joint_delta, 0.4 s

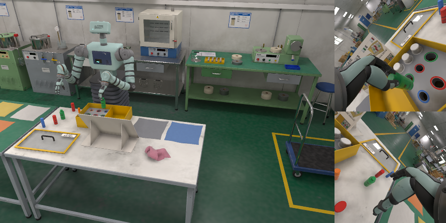R joints 12 15 5 130 61 -130 55, 408 -271 235, 0 0 -100, 100 0 0, 81, tips 13 -10 103, 18 89 104, 3 90 105. L joints 19 14 -23 124 48 -127 77, 416 130 211, -1 0 -100, -100 1 1, 14, tips 13 -24 104, 18 -50 105, 3 -52 105. Torso joints 370. Base. Camera 2229 1109 1232, -85 -18 -50, -22 98 1

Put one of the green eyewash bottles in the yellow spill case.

L526539481413462639440486t501483495i499510496m500508497 B500500500
